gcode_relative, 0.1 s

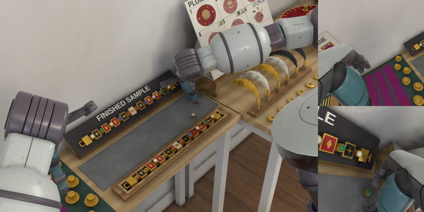R 773 -350 803, -18 -22 -96, 80 -60 -1, 12, tips 24 35 133, 26 81 135, 9 54 93. L 641 322 1079, 0 0 -100, -100 0 0, 119, tips 22 14 152, 30 -130 154, 6 -130 154. Base. Camera 72 514 1689, 55 -53 -64, -72 -69 -5

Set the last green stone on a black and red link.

T1 G91 G1 X0.7 Y-0.4 Z-6.5 A0.0 B0.0 C0.0 S12.4
T1 M100 (index) 0.0 -1.2 -0.1
